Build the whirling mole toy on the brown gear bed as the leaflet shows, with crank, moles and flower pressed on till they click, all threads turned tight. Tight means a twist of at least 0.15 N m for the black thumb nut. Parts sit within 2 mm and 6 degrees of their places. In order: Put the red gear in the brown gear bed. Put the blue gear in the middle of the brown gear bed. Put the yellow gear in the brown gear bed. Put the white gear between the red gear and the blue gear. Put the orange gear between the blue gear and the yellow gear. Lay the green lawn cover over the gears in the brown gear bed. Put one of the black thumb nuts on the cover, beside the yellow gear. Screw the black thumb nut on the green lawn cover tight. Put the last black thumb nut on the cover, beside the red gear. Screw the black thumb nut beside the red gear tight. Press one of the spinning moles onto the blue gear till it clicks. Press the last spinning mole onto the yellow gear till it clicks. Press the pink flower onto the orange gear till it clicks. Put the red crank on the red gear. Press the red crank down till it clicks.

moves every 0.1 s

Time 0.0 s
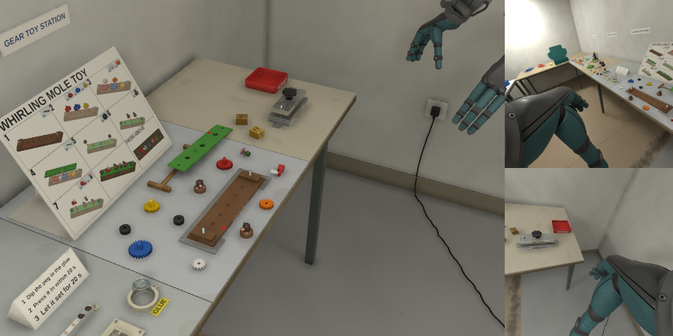C537 R620667596487595471461522589096t515488623i521606624m504606625r487607622e703610651 L608639481470594518561504579096t515512623i521394624m504394625r487393622e685577416

hold
Rm500498500
Ri498500500m500481499r500489501
Ri496500500m500456485r500458494
Ri495500500m502445462r502437467
Rm502458456r503449447
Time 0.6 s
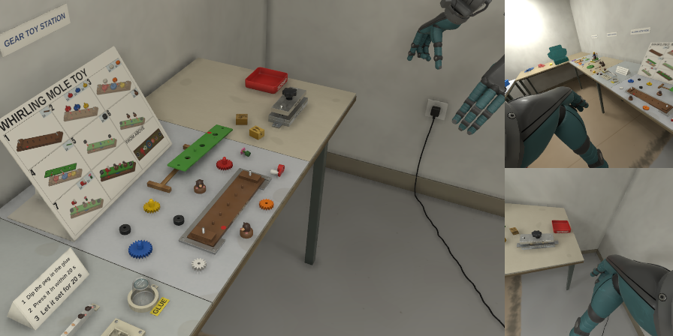C537 R620667596487595471461522589076t515488623i517605624m505553600r488551603e703610651 L608639481470594518561504579096t515512623i521394624m504394625r487393622e685577416

Ri498500500m502482468r502477457
Rr501496479
Rm500499494r500499493
Rm500500496r500500495
Lm500502500
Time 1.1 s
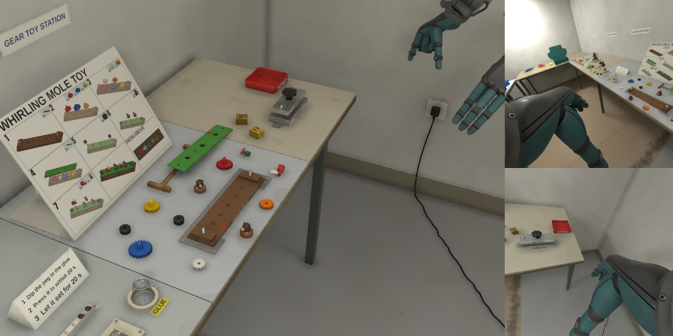C537 R620667596487595471461522590072t515488623i516605624m506544575r490540567e703610651 L608639481470594518561504579096t515512623i521394624m504394625r487393622e685577416

Li498500500m500519499r500511501
Rr500500499 Li496500500m500544485r500542494
Li495500500m502555462r502564467
Lm502542456r503552448
Li498500500m502518468r503524455
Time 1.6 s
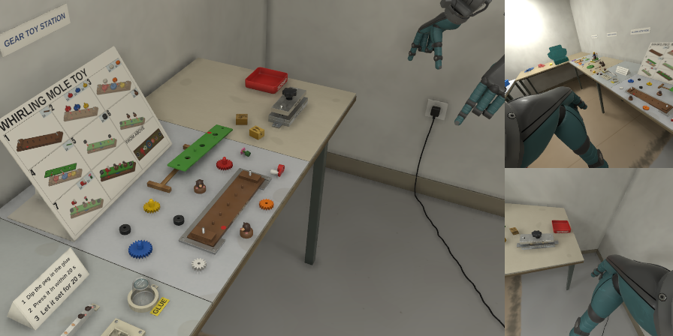C537 R620667596487595471461522590072t515488623i516605624m506544575r490540566e703610651 L608639481470594518561504579072t515512623i516396624m506455585r490460581e685577416

Lr501503476
Lm500501494r500500492
Lm500500496r500499496
B502500499
B508500498
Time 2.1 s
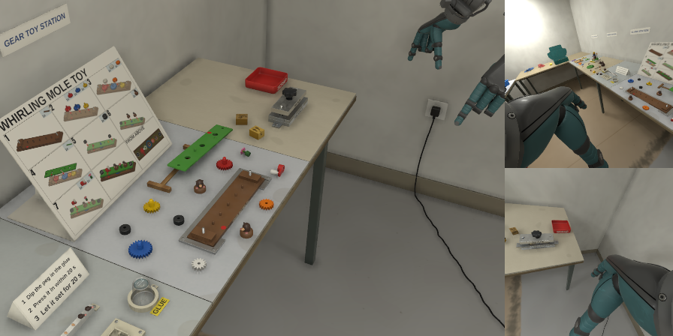C537 R620667597487595471462523590072t515488623i516605624m506544575r490540566e702610651 L607639481470594518561504579072t515512623i516395624m506456575r490459566e684577417

B517500495
B526500492
B534501490
B542501488
B549501486
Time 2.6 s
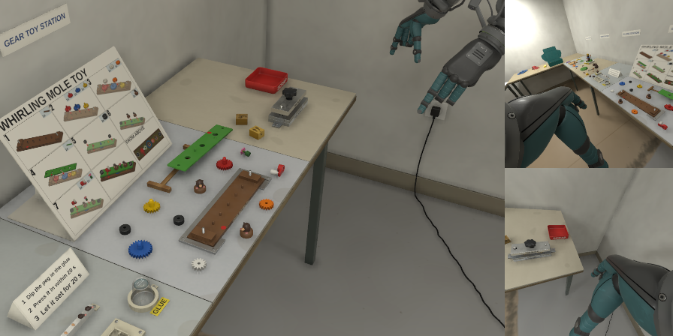C537 R607667608486595471465523591072t515488623i516605624m506544575r490540566e693610659 L590639493471594519564504577072t515512623i516395624m506456575r490459566e668577425

B555502484
B560503482
B564503481
B568505480
B570506479
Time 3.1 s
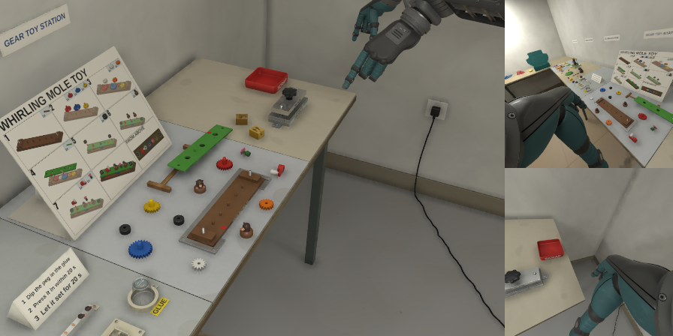C537 R581667632484595472471522593072t515488623i516605624m506544575r490540566e671610675 L557639518472594521569504572072t515512623i516395624m506456575r490459566e631577444

B572507478
B572509478
B572510479
B570510479
B567511480
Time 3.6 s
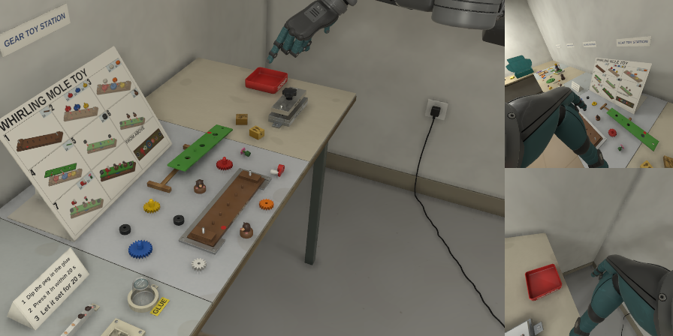C537 R552667658482595474478522595072t515488623i516605624m506544575r490540566e646610694 L519638547474594523575504566072t515512623i516395624m506456575r490459566e587577467

B562512481
B557511483
B552510484
B546510486
B539510488
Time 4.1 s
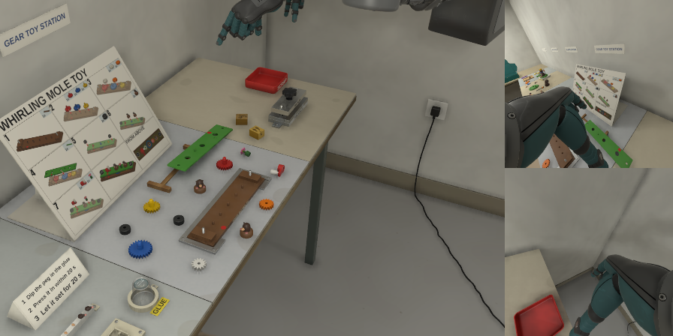C537 R531667677480595475484522596072t515488623i516605624m506544575r490540566e626610709 L491638568475594525578504562072t515512623i516395624m506456575r490459566e553577485

B532508490
B524506492
B515504495
B507502498
hold
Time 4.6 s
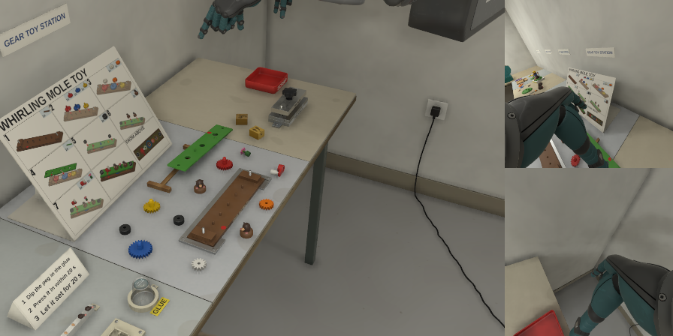C537 R524667683480595475486523596072t515488623i516605624m506544575r490540566e618610714 L482638575476594525580504560072t515512623i516395624m506456575r490459566e540577493

hold
hold
hold
L500505497t500497501i500503501
L500512494500502500500t500488501i500511501
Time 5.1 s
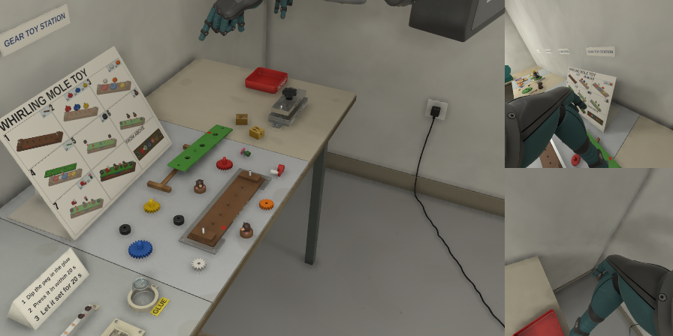C537 R524667683480595475486522596072t515488623i516605624m506544575r490540566e618610714 L483640574476594526580504560070t515511623i516396624m506456575r490459566e540577492

L500519490501505499500t500489501i500511501
L500524487503508497500t500487500i500513500
L500526486504512496500t500489500i500513500
L499525486504515496500t500487500i500513500
L499524486504515496500t500486500i500513500
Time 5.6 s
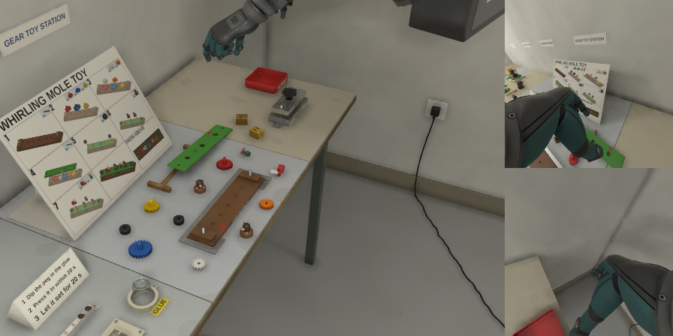C537 R524667683480595475486523596072t515488623i516605624m506544575r490540566e618610714 L483653568487593534590497543038t515490624i516418625m506456575r490459566e549568490

L499524487505515496500t500488500i500512500
L499524487507515496500t500490500i500512500
L499524487508514496500t500491500i500511500
L499525487508514496500t500491500i500504500
L499525487509513496500t500492500i499504500
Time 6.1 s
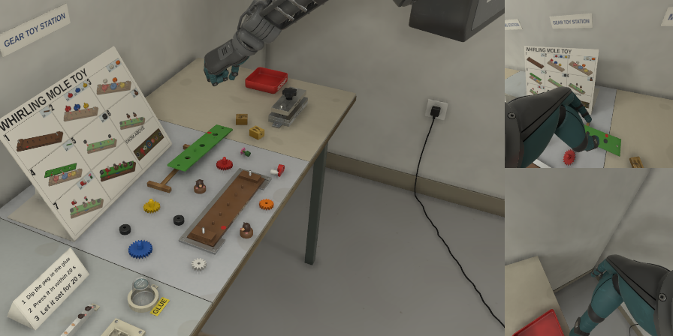C537 R524667683480595475486523596072t515488623i516605624m506544575r490540566e618610714 L483665561505588547597486517015t515475625i516432625m506456575r490459566e553564490

L499525486511512496500t500496500i499503500
L499525486512510497500t500497499i500504499
L499525486513508498500t502482494i503519494m500500497r500500498
L500524487514506498500t500492498i501508498m500500499r500500499
L501522487513501500500t501484495i502515495m500500497r500500498
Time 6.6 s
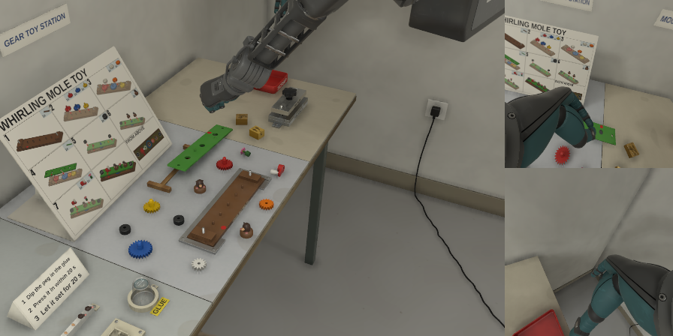C537 R524667683480595475486522596072t515488623i516605624m506544575r490540566e618610714 L483678554517575564598480498000t516461621i517446622m506456573r490459565e548569490

L501521487511496503500t499510503i498489503m500500502r500500501
L500517490507493504500
L501514492502492503500i498489503m500500502
L501510493499493503500
L501509493498493503500
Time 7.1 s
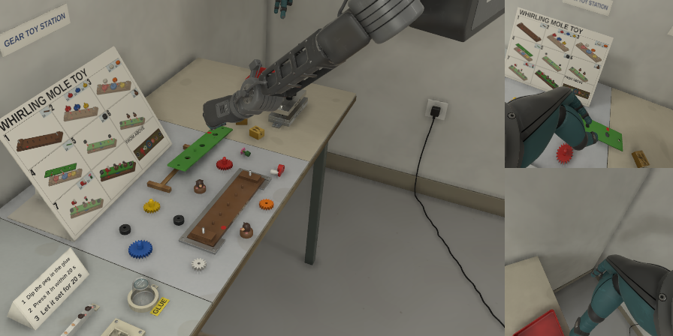C537 R524667683480595475486523596072t515488623i516605624m506544575r490540566e618610714 L483686549504570571599486509009t515471624i515436625m506456574r490459566e558587481

L501510494498494503500
L501512494496493503500
L501513494494493503500
L501515493493492504500
L501519490491491504500
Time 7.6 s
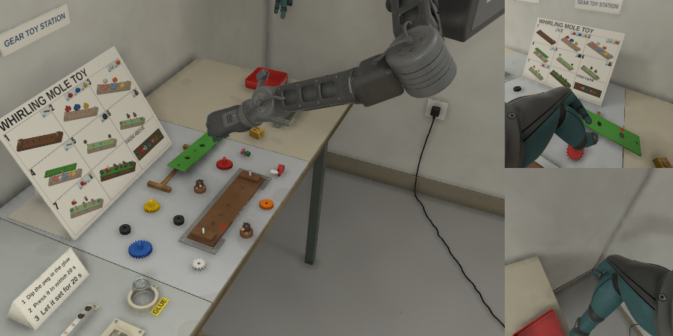C537 R524667683480595475486523596072t515488623i516605624m506544575r490540566e618610714 L484694546491577564597493522010t515471624i515436625m506456574r490459566e577611477

L501522489490490504500e533551511
L501523490492492503500e520535510
L500522491495495503500e509520507
L499517493e502510504
L500512497499499501500e499505502
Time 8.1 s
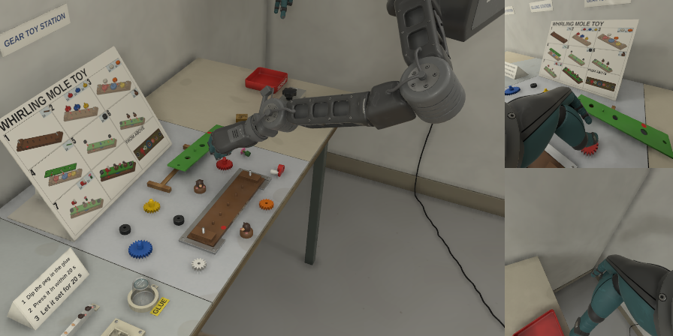C537 R524667683480595475486522596072t515488623i516605624m506544575r490540566e618609714 L484705541482582554595500532010t515471624i515436625m506456574r490459566e587627481

L500507499e498503501
Le499501500
hold
hold
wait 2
Le493492497
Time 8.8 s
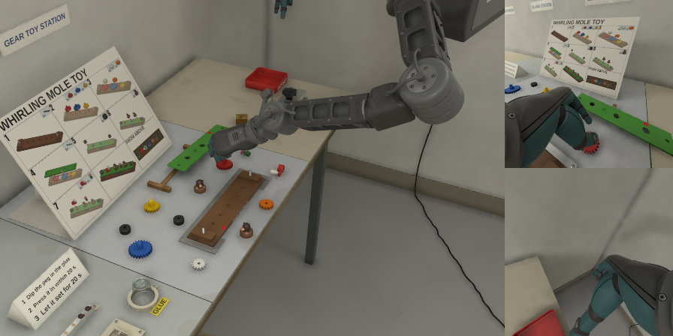C537 R524667683480595475486522596072t515488623i516605624m506544575r490540566e618610714 L484706541481582554595500533010t515471624i515436625m506456574r490459566e586628481

Le487485495
Le484481494
Le484482495
Le484483496
L500500501e485484497
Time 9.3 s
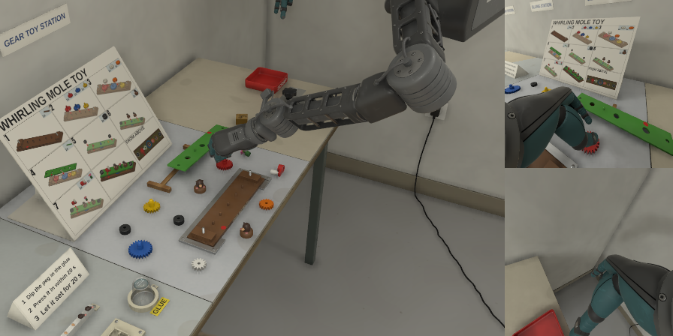C537 R524667683480595475486522596072t515488623i516605624m506544575r490540566e618610714 L484706541481582554595500533010t515471624i515436625m506456574r490459566e579619478

L500502500e481482498
L500507499500499499500e473478499
L501512499e463474502
L501514501e454472507
L502513502501500500500e460479509
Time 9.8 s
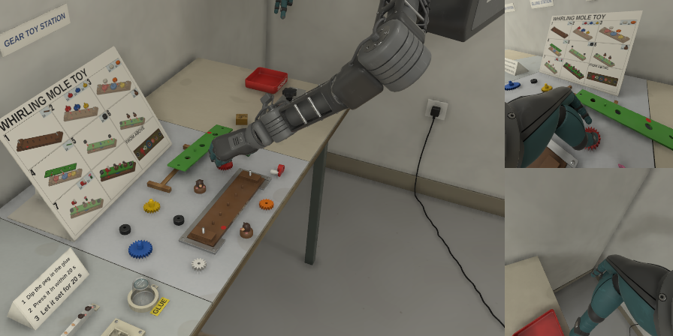C537 R524667683480595475486522596072t515488623i516605624m506544575r490540566e618610714 L485710540482583553594499533010t515471624i515436625m506456574r490459566e562607479

L501510502e473489508
L501507500e486496505
L500503500
L500501500500500499500
hold
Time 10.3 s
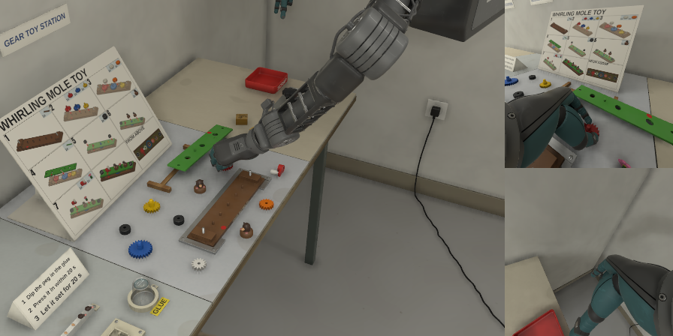C537 R524667683480595475486522596072t515488623i516605624m506544575r490540566e618609714 L485713541482582554594499533010t515471624i515436625m506456574r490459566e555604482

Lt499495500i500504500
hold
Lt500495500
Lt500499500i500501500
Lt500495499i501505499m500500499r500500499
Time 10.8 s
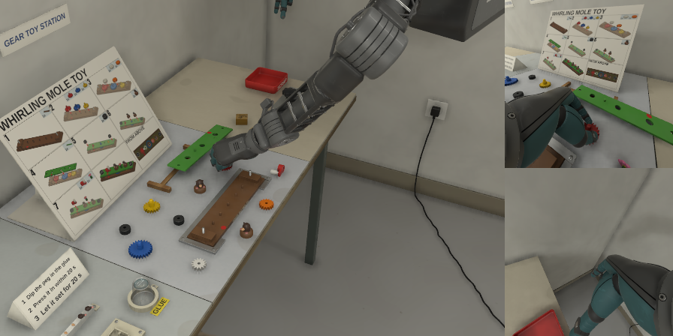C537 R524667683480595475486522596072t515488623i516605624m506544575r490540566e618609714 L485713541482582554594499533006t515468625i515438626m506456574r490459566e555604482

Lt500494498i501506498m500500497r500500497
hold
Lm500500497r500500497
Lm500500497r500500497
Lm500500497
hold
Lm500500497r500499498
L500500500
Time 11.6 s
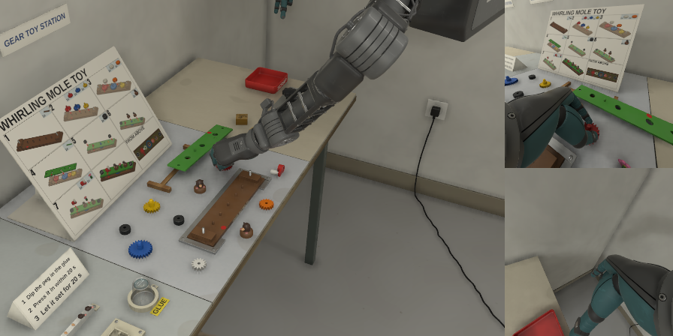C537 R524667683480595475486522596072t515488623i516605624m506544575r490540566e618609714 L485713541482582554594499533006t515468624i516438625m506456568r490459560e555604482

L500496500500500501500
L500490500
L500486498500499500500
L499485495500498500500
L499488490500497500500t500502502i500498502m500500508r500502507
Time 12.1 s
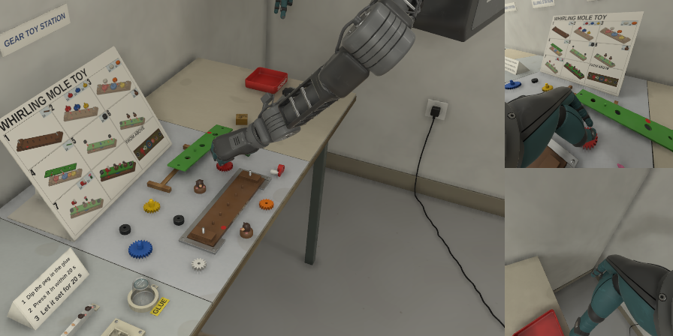C537 R524667683480595475486522596072t515488623i516605624m506544575r490540566e618609714 L485708540481582553594499534000t515463623i516443624m506456566r490458559e558601480

L500494491t500500502i500499502
Lt500499501i500501501
Lt500495500i500505500e503502499
Lt500494500i500505500
Li501505500
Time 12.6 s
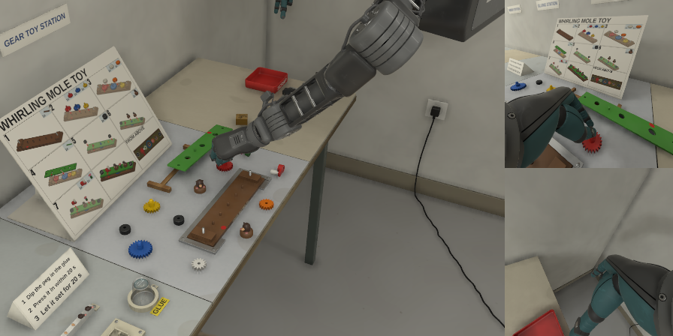C537 R524667683480595475486522596072t515488623i516605624m506544575r490540566e618610714 L484707538480582553593499536000t515460625i516445626m506456574r490460566e560601479

L500500500t500498499i501503499
Lt500500499i500501499
Lt500505499i499496499
Lt500510500i499491500
Lt500510500i499490500
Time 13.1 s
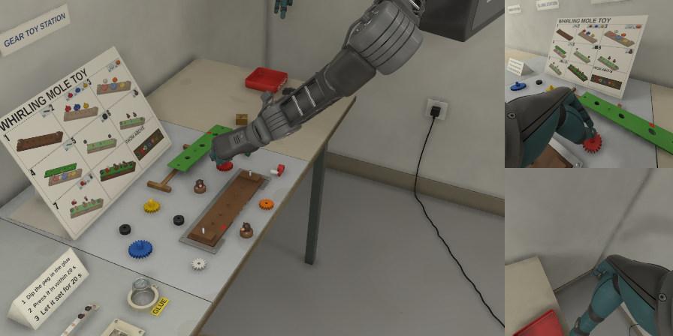C537 R524667683480595475486522596072t515488623i516605624m506544575r490540566e618610714 L484707538480582553593499536000t515463624i516443625m506456574r490460566e560601479

hold
hold
hold
Lt500501500
L500498500
L500495500
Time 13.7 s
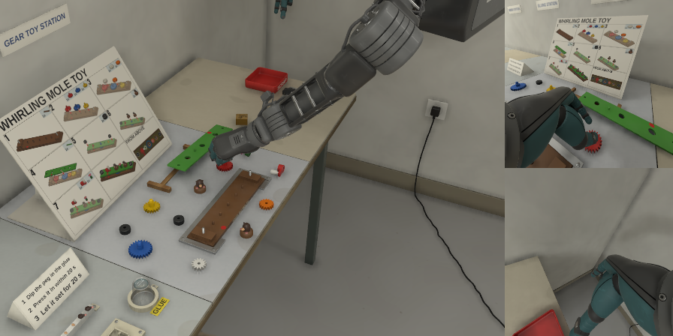C537 R524667683480595475486522596072t515488623i516605624m506544575r490540566e618610714 L484706538480582553593499536009t515470624i515436625m506456574r490460566e560601479

L500495500
hold
hold
L500499500
L500496500499498500500
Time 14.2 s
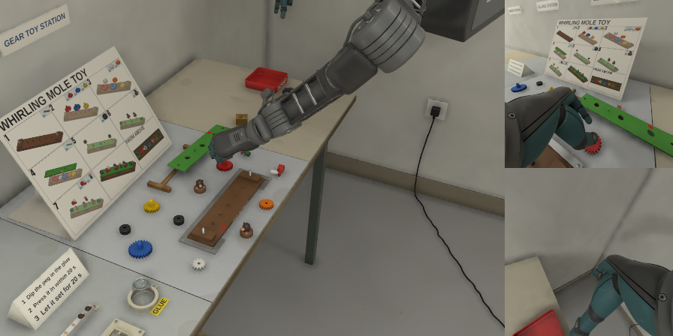C537 R524667683480595475486522596072t515488623i516605624m506544575r490540566e618610714 L484705537480582553593499536009t515471624i515436625m506456574r490460566e561600479

L500493501499494499500
L501494502498489497500
L501496504496485496500
L501499505495484496500
L501500505495483496500
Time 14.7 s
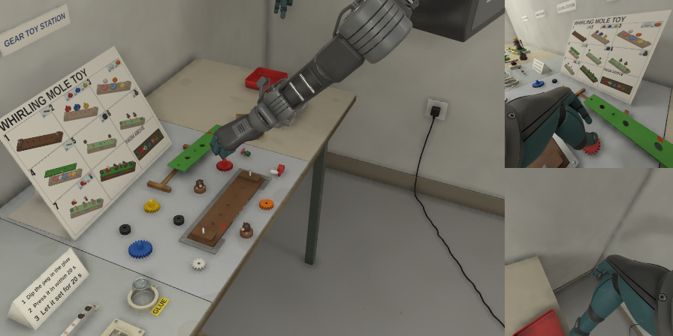C537 R524667683480595475486522596072t515488623i516605624m506544575r490540566e618610714 L484703539473586543582497557009t515471624i515436625m506456574r490460566e555596481

L502501504495483496500
L502502504495483496500
L501503504495483496500
L500503504495483495500
L500503503495483495500
